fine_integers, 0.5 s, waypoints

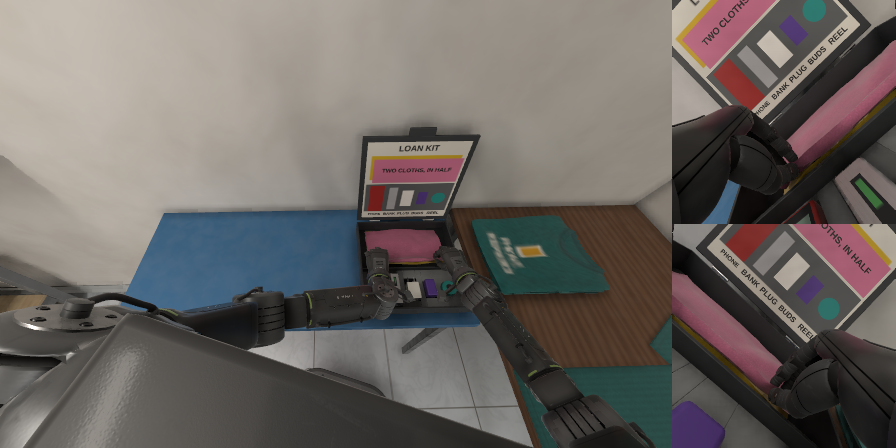R 570 -188 34, 44 19 -88, 81 34 48, 0, tips 13 32 103, 17 44 105, 3 45 105, -10 41 102, -23 43 92. L 515 -10 35, 47 9 -88, -86 -17 -48, 0, tips 13 -33 103, 18 -45 105, 3 -45 104, -11 -42 102, -24 -43 92. Base. Head 16 54. Camera 123 19 747, 56 16 -81, 28 -96 0
56999,-18794,3385,15503,23413,5971,21,1300,3218,10350,1742,4449,10527,349,4548,10484,-1042,4148,10233,-2348,4267,9198,51513,-1003,3496,-21061,17268,-4377,0,1260,-3330,10301,1752,-4479,10522,312,-4531,10420,-1065,-4168,10219,-2353,-4319,9204,0,0,0,2801,9506

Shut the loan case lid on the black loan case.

57330,-18605,5054,15504,23412,5969,2157,1300,2218,10450,1742,5649,10527,349,5648,10484,-1047,5728,10235,-2348,5867,9198,51938,-885,5158,-21067,17267,-4380,2151,1260,-2230,10401,1752,-5679,10522,312,-5631,10520,-1069,-5739,10273,-2275,-5905,9127,5,-13,-3,2796,9502
